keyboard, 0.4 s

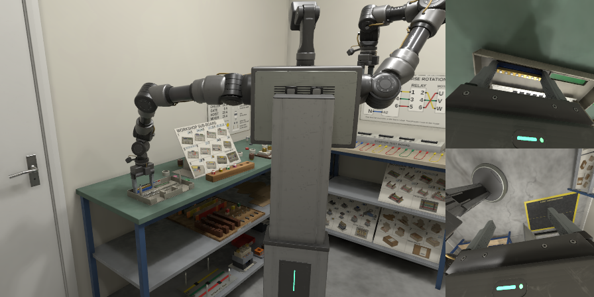R 627 103 1517, 0 100 0, 63 0 77, 110. L -399 610 1576, 0 100 0, 65 0 76, 89. Base. Camera 635, 0 25 97, 100 1 0

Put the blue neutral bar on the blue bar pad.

R> d6 f3 s3 L> f14 x10
